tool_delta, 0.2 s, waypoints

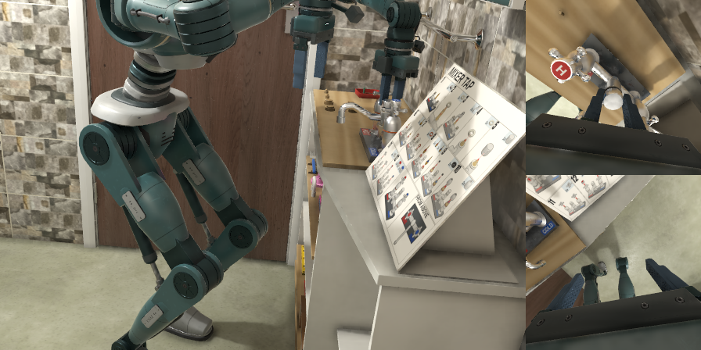R 111 235 1094, 0 100 0, -42 0 -91, 110. L 335 332 1310, 0 100 0, 47 0 -88, 32. Base. Camera 1204, 3 38 92, 100 -7 0

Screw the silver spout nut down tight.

R500500500 L500499500500500557489 B500500500
